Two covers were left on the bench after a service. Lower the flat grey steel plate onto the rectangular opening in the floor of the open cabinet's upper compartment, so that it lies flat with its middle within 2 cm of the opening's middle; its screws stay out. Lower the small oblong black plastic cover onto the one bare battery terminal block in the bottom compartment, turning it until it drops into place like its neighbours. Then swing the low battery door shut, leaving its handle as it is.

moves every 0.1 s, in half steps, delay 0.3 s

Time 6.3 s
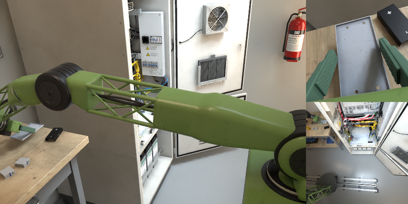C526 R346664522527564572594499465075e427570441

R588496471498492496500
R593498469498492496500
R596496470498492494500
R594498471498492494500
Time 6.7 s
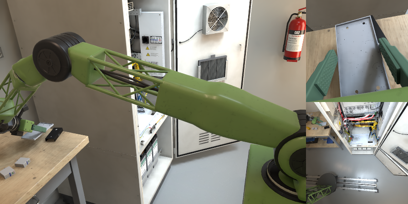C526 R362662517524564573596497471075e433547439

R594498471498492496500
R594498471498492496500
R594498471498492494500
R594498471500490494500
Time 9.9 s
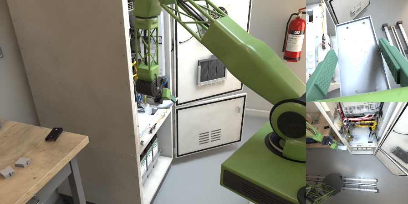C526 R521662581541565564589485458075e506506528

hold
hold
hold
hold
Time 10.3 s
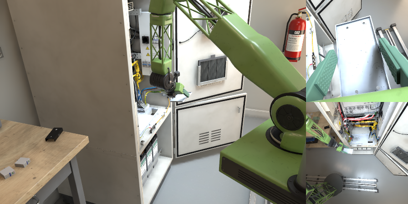C526 R533662590545565562587485452075e515506538

hold
hold
R500504500
R500514500e500514500
R500528500e501528497
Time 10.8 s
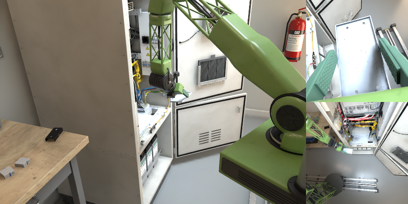C526 R533661590545564562587485453075e515506538

R500540500e499540498
R500548500e497548503
R500548500e497548503
R500546500e498546501
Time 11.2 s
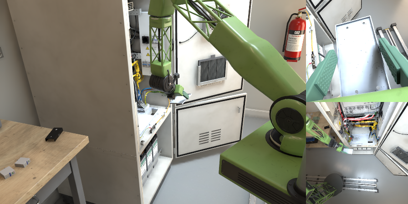C526 R533666590545564562587485453075e515512538

R499544498e498544501
R499538498e499538498
R500538500e500538500
R502536499e502538499
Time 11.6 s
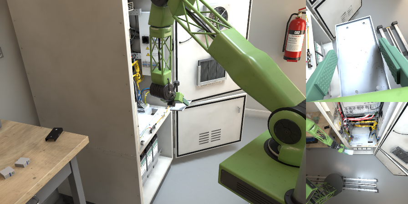C526 R533677590545564562587485452075e514523539

R500538500e502538499
R500538500e500538500
R500536500e502536499
R500526500e506528493
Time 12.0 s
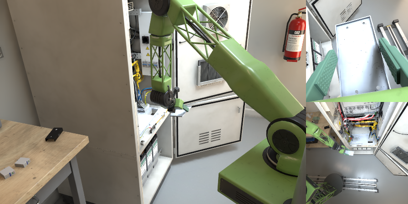C526 R533686590545564562587485453075e514532538

R500510500
hold
hold
hold
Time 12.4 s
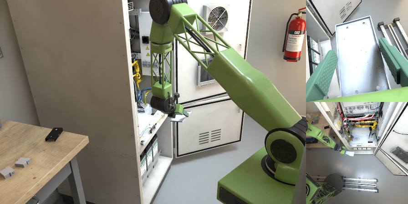C526 R533693590545564562587485453075e515538538

hold
R499508539501498502500
R496516581502496504500
R497522598502496506500
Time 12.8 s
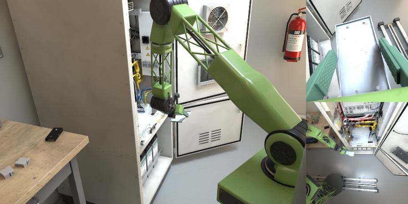C526 R533693590545564562587485453075e515537538

R496518597505496507500
R494516597504496505500
R494518597504496505500
R496520597504494505500
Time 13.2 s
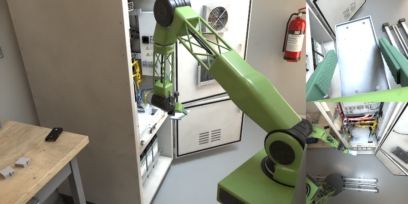C526 R532696607542565563588488454074e521543547

R496518597504494505500
R496518597504496505500
R493518595504496505500
R495518595505494507500
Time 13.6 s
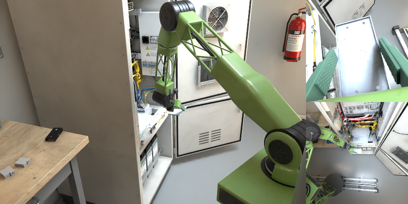C526 R531700628538565566590492457074e527550556

R496516597505494507500
R496516597504496505500
R496516590504496505500
R497510555
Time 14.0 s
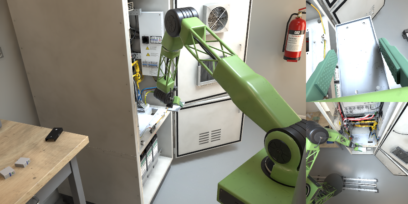C526 R530704649533565569591497459074e533559565

R499502518
hold
hold
R470518532
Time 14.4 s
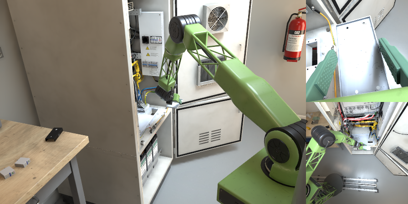C526 R530707664530564571592500461074e536565569

R438534564
R425544576500498500500
R428536572
R429536574
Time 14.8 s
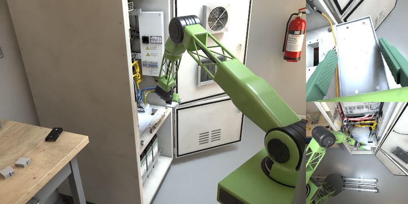C526 R525710669530564571592500461074e532573571

R425542576
R427540575502496499500
R428542572
R438550564
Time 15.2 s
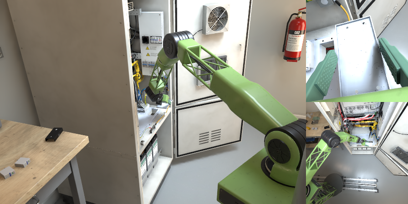C526 R509719685529565570592500462074e526594574

R447560551
R464566534
R478566520
R491552510
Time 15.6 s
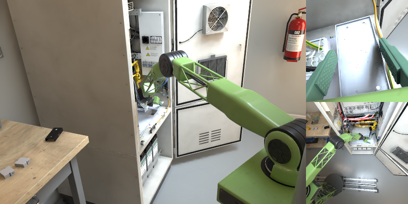C526 R494729700529565571593499463074e521620576

R499536503
R501496502
hold
hold
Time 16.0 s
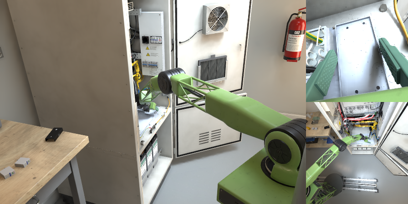C526 R490739704527564572593501464074e520632577

hold
hold
R500500500
R500504500
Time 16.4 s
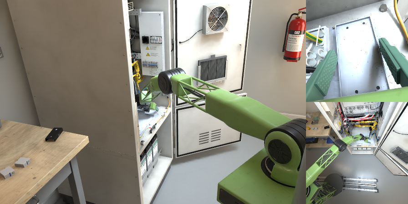C526 R490740704528564571593500463074e520634577

hold
hold
hold
hold
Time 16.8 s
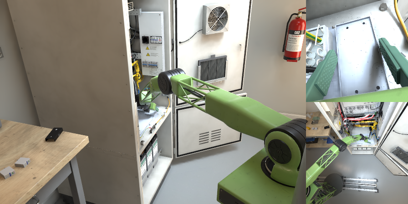C526 R490741704528564571593500463074e520634577

R500502500
R500504500
hold
hold
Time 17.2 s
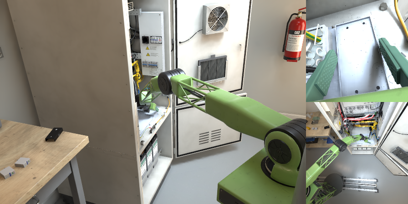C526 R490741704528564571593500463074e520634577

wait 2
R499498498
R500498500500500500510
R498496501500500500506
R500498500
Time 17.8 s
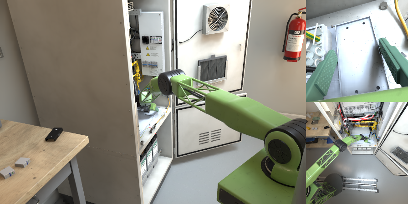C526 R490742704528564571593500463074e520635576

hold
R498492501
R502452499
R511412491
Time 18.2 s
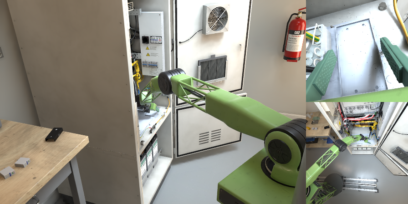C526 R491741703528564571593499464079e520634577

R531406470
R550430452
R560442439
R566448428498502501523
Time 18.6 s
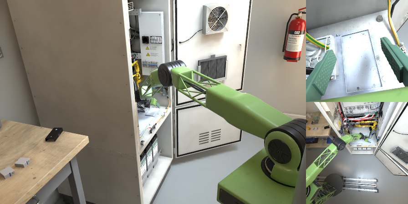C526 R494727700528564572593500464081e521615576

R560452420
R552452416
R543452409499500498500
R535452406
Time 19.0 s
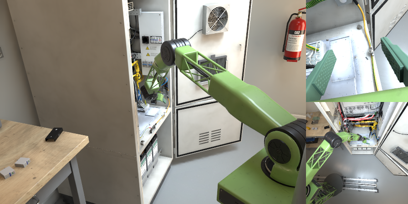C526 R507715685528564572593501463091e526588573

R524452404497500497500
R519452404497500497500
R516452401
R513452400499500498500
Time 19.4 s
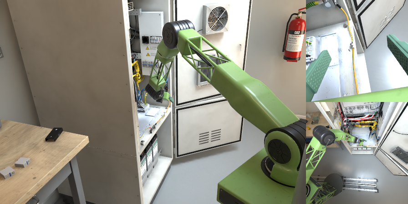C526 R514703665528564572593500464104e527566565

R512452402498498496500
R512454402
R514452402
R512452402497500499500
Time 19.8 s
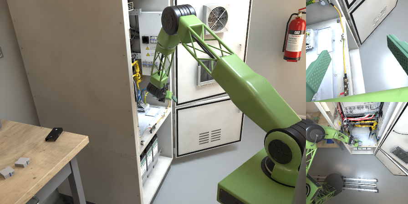C526 R517693644528564572594498466104e527549555

R512452402497500497500
R512452402498500496500
R514452402
R514452402497498499500
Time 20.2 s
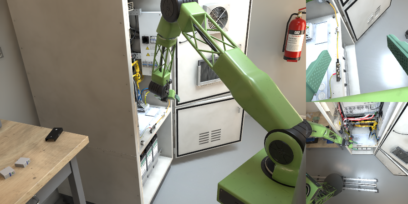C526 R520682622528564572594497466104e526533543

R512452402
R512452402498500496500
R511452400498500496500
R511456405
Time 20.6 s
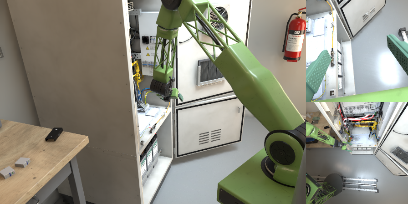C526 R523671600527564572595496468104e526519529

R508472441499500498500
R503492480
R502502499
hold
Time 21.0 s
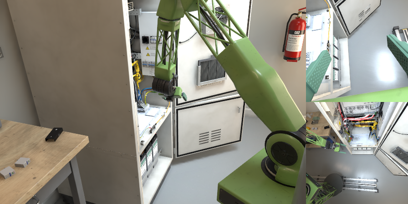C526 R525661582528564572595495469104e526509516

B500501501
B496508510
B489519525
B484530537
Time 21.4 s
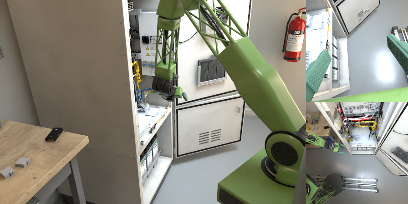C526 R525661582528564571595494468104e526509516

B485531538
B490522527
hold
hold
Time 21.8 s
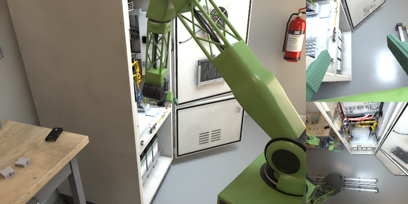C526 R504661561521564574597494477104e512509495

hold
hold
hold
hold
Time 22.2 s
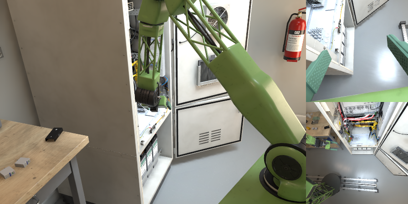C526 R501662557520564574598494479104e510509492

R464502491490492496500
R430506481477482492500
R415506476473478492500
R417506477474476493500
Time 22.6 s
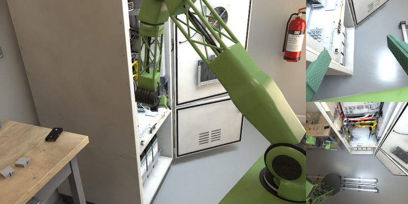C526 R498662556519566572598492482104e509508491

R417506477475474497500
R417504477478474498500
R420504478478472500500
R420506478479470502500
